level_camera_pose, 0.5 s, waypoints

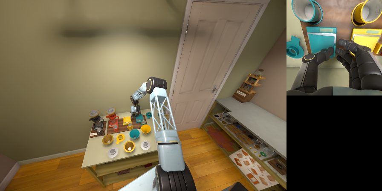R -94 916 854, 0 100 0, -98 0 -20, 0, tips 0 -12 174, 30 20 178, 0 11 175, -30 20 179. Base. Camera 1000, 0 58 82, 100 0 0
R477729463500600500402500480000t500500500i500500500m500500500r500500500 B500500500

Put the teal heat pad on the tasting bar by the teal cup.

R477732464500600500402500479000t500517492i500500501m500483492
